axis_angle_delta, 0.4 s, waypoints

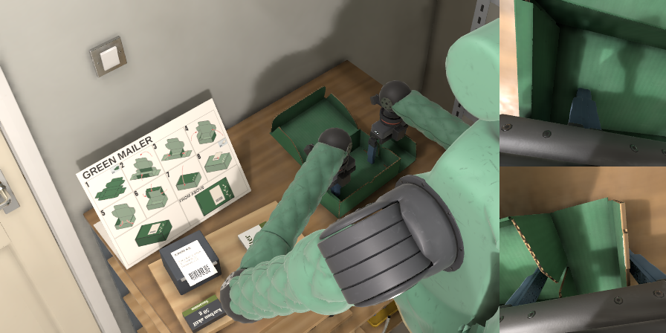R 686 -306 22, -1 7 -100, 17 -98 -7, 110. L 638 -97 15, 1 -5 -100, 15 -99 5, 0. Base. Camera -336 614 1515, 60 -28 -75, -49 -87 -7

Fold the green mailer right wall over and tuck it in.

right position: -0.2 1.3 3.0; rotation: 0.95 0.27 0.15 1.3
left position: -0.3 -0.1 -1.4; rotation: -1.00 -0.05 -0.04 0.3; gripper: 0.0
base: 0.0 0.0 0.0
